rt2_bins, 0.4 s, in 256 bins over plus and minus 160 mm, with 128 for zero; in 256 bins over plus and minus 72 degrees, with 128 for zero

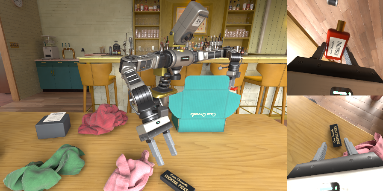R 460 -664 82, 56 -2 -83, -3 -100 0, 56. L 379 190 144, 0 0 -100, 1 100 0, 58. Base. Camera 698 -1004 402, -68 68 -28, 71 71 0

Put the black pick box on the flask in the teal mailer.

0 156 127 86 128 128 129 126 128 128 128 128 128 128 129 128 128 128
